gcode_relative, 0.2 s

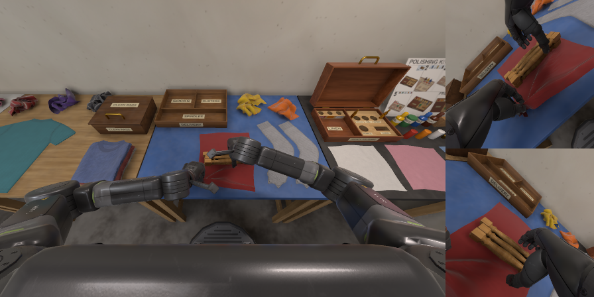R 412 -41 73, 0 0 -100, 99 12 0, 73, tips 15 3 124, 21 91 126, 4 91 125, -12 91 121, -28 92 108. L 320 96 35, -1 0 -100, -98 18 1, 0, tips 18 -47 125, 21 -61 126, 3 -46 125, -13 -47 122, -27 -49 109. Base. Head 0 54. Camera 67 1 624, 58 0 -82, 0 -100 0

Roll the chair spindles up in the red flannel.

T1 G91 G1 X-25.5 Y-24.6 Z-1.4 A0.0 B-0.2 C0.5 S73.3
